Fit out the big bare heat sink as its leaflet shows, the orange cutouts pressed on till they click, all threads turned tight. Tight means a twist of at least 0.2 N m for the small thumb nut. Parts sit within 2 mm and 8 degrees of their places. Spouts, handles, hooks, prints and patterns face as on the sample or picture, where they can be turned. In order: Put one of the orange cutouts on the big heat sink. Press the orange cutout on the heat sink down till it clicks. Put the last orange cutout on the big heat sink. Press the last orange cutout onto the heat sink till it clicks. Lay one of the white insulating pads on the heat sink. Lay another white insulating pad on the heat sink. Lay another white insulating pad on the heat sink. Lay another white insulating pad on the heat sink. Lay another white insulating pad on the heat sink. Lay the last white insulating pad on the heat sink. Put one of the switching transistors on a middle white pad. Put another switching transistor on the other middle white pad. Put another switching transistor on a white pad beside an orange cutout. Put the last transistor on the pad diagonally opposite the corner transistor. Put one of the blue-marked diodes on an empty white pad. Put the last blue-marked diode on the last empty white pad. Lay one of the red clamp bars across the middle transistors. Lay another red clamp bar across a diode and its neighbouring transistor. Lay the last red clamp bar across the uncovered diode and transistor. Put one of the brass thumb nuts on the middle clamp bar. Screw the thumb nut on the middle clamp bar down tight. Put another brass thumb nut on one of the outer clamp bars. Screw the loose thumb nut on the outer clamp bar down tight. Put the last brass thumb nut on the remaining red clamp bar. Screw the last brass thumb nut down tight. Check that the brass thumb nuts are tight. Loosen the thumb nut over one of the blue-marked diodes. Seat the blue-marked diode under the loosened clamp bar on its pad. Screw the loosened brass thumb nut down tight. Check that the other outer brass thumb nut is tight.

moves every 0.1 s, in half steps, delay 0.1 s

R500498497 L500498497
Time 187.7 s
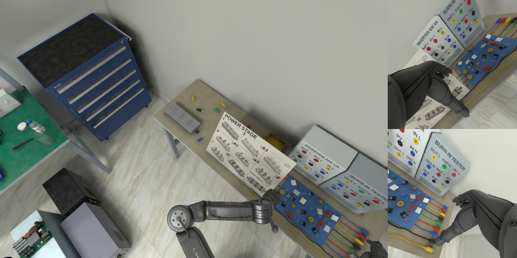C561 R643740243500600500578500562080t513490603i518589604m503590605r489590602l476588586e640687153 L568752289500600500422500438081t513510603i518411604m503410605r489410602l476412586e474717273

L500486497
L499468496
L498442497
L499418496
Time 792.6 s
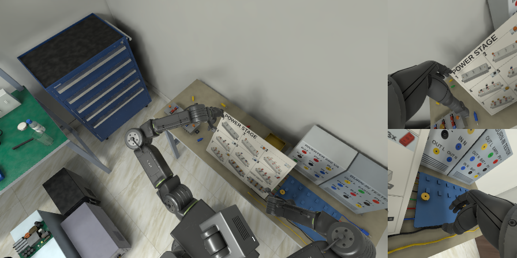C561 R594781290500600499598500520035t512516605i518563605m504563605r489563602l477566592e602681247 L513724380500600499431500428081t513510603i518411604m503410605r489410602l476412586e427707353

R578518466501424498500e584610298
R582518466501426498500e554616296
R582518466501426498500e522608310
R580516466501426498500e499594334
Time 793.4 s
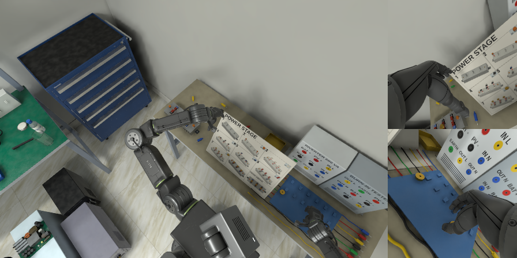C561 R620787279499600499546501589035t512515605i518563605m504563605r489563602l477566592e616711191 L513724380500600499431500428081t513510603i518411604m503410605r489410602l476412586e427707353

R535504489501468498500
R516500495501484498500
hold
hold
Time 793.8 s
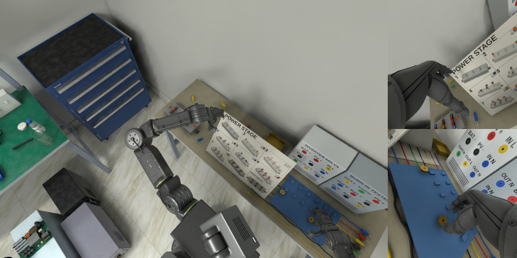C561 R628789277499600500524500597035t512515605i518563605m504563605r489563602l477566592e615714187 L514724380500600499431500428081t513510603i518411604m503410605r489410602l476412586e427707353

hold
hold
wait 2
R497500501
hold
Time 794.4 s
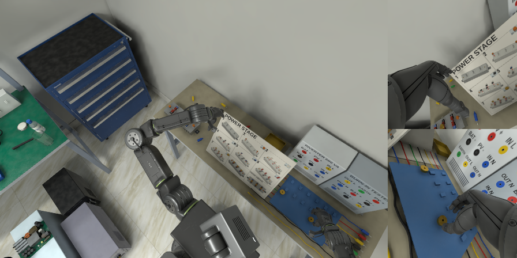C561 R628789277500600500524500597035t512515605i518563605m504563605r489563602l477566592e615714187 L513724380500600500431500428081t513510603i518411604m503410605r489410602l476412586e427707353

hold
hold
R497508496
R497516496
R497526496e504520502
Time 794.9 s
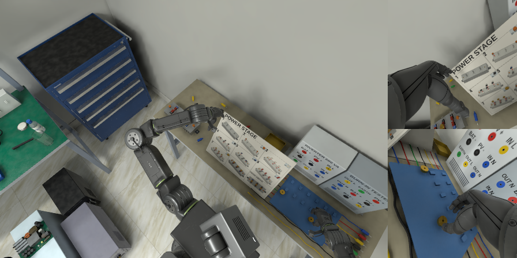C561 R628789277500600500524500597035t512515605i518563605m504563605r489563602l477566592e615714187 L513724380500600500431500428081t513510603i518411604m503410605r489410602l476412586e427707353

R499530497e504526504
R499532497e504526504
R499528497e504518502
R498520499e504514506
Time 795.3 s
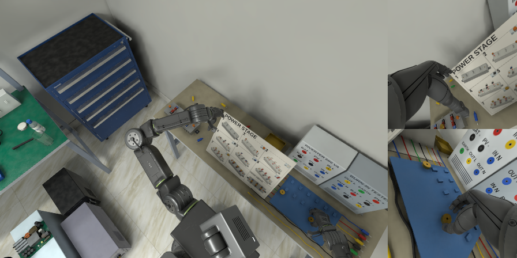C561 R628794277500600500524500597035t512515605i518563605m504563605r489563602l477566592e615717187 L513724380500600499431500428081t513510603i518411604m503410605r489410602l476412586e427707353

R497514496e502510501
R498508499e501508498
Re501506503
hold
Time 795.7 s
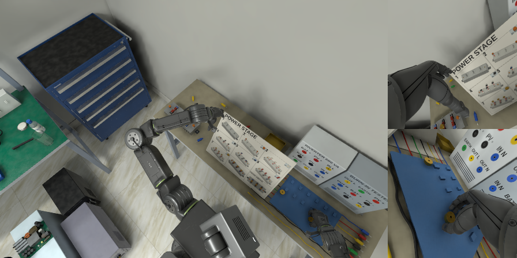C561 R627797277500600500524500597035t512515605i518563605m504563605r489563602l477566592e616719188 L513724380500600500431500428081t513510603i518411604m503410605r489410602l476412586e427707353

Rt500504500i500498500m500497500r500497500l500499500
Rt500506500i500496500m500495500r500495500l500497500
Rt500506500i500496500m500495500r500495500
Rt500506500i500496500m500495500r500495500l500497500
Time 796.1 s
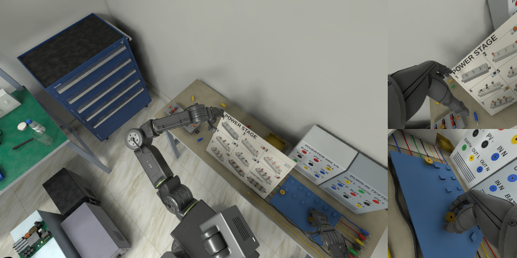C561 R627797277500600500524500597029t512519605i518561605m504560605r489560602l477564592e616720188 L513724380500600500431500428081t513510603i518411604m503410605r489410602l476412586e427707353

Rt500505500i500496500m500495500r500495500l500497500
Rt500505500i500496500m500495500r500495500l500497500
Rt500500499i500496500m500500499r500495500l500496500
Ri500496500r500495500l500496500
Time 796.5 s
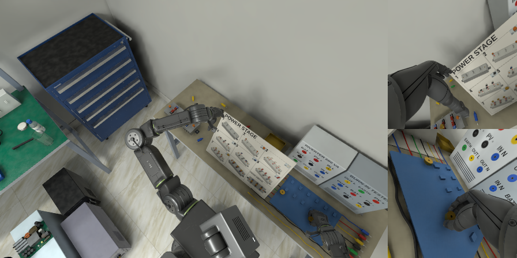C561 R627797277500600500524500597020t513523605i518556605m504556606r489554602l477560592e616720188 L513724380500600500431500428081t513510603i518411604m503410605r489410602l476412586e427707353

Rt500504499i500501500m500498499l500494500
Rt501513497i500498499m500496499l500493500
Rt502518495i500495498m500494499
Rt501516496i500493498
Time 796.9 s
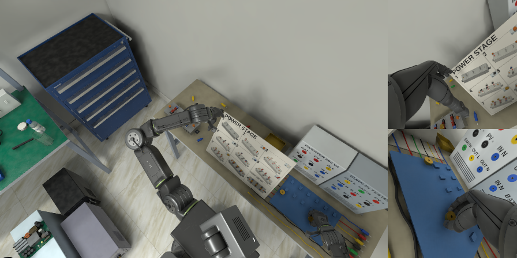C561 R627797277500600500524500597019t513524604i518555605m503556605r489549602l477554592e616720188 L513724380500600500431500428081t513510603i518411604m503410605r489410602l476412586e427707353

Rt501514496i499492498m500493498
Rm500492497
R499498497
R499496497t501515495
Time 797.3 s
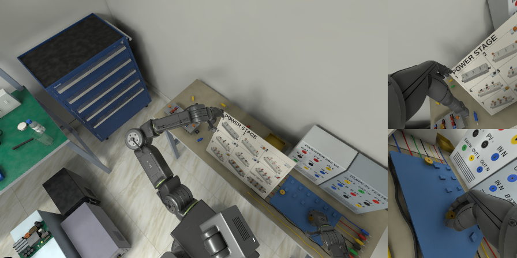C561 R627797277500600500524500597017t513526604i518555605m503556606r489549602l477551592e616720188 L513724380500600500431500428081t513510603i518411604m503410605r489410602l476412586e427707353

R499492497
R498486499t500515495i500491497
R498480499m501492497e496506489
R498470499t500516495e495510488
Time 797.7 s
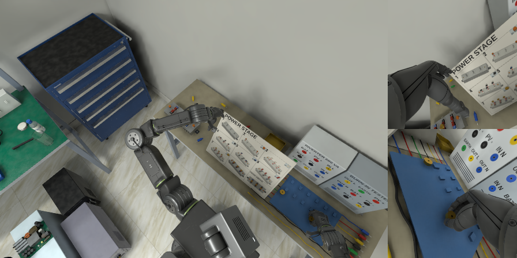C561 R628796277500600500524500597017t513526604i517555605m503556605r489549602l477551592e615720187 L513724380500600500431500428081t513510603i518411604m503410605r489410602l476412586e427707353

R498458499e493512483
R498444499e491510478
R497434496t501517494m501491497
R491436491t501519494i499491498
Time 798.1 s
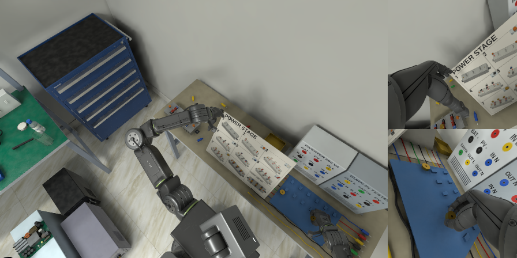C561 R627790277500600500524500597017t512526604i518554605m503556605r489549602l477551592e614721184 L513724380500600499431500428081t513510603i518411604m503410605r489410602l476412586e427707353

R486446484
R477460475
R466472465t501518494i500490497m500490496
R453480451
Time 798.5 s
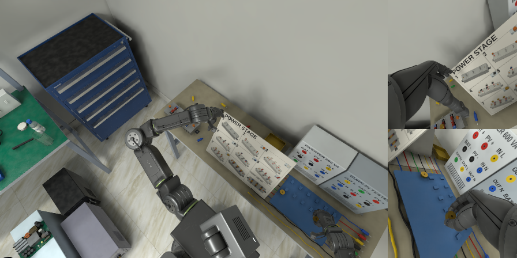C561 R626781275500600500524500597017t512526605i517555605m504556606r489549602l477551592e611722179 L513724380500600499431500428081t513510603i518411604m503410605r489410602l476412586e427707353

R444484442
R444488442
R453490451
R469494469
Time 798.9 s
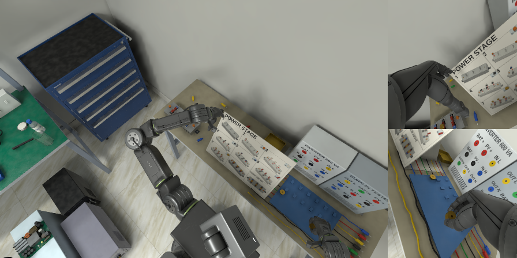C561 R617777266500600500524500597017t512526605i518554605m503556606r489549602l477551592e604725169 L513724380500600499431500428081t513510603i518411604m503410605r489410602l476412586e427707353

hold
hold
hold
hold
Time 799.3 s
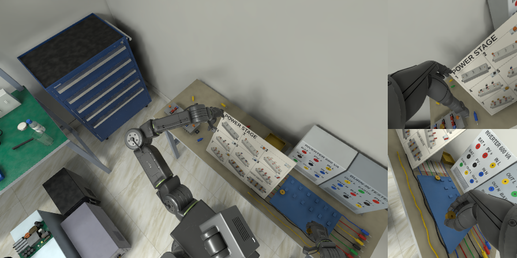C561 R614777262500600500524500597017t512526605i518554605m503556606r489549602l477551592e601727165 L513724380500600499431500428081t513510603i518411604m503410605r489410602l476412586e427707353

hold
B500503499
B500508499
B499514498
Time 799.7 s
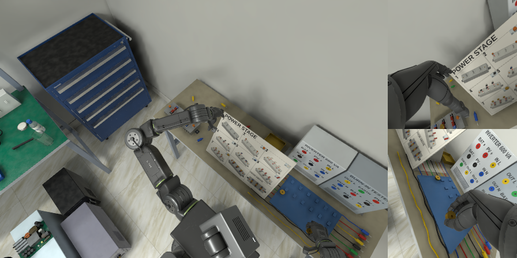C561 R613777262500600500524500597017t512526605i518554605m503556606r489549602l477551592e601727166 L514724380500600500431500428081t513510603i518411604m503410605r489410602l476412586e427707354

B499520497
B498526496
B498532495
B498537494
